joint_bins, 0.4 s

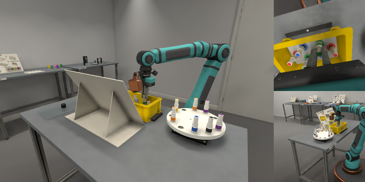R joints 39 -26 124 0 83 -31, 314 -206 96, 0 0 -100, 14 99 0, 15. Camera 1023 133 386, -83 -46 -31, -49 87 0

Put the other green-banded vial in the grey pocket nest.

128 128 134 128 122 128 0
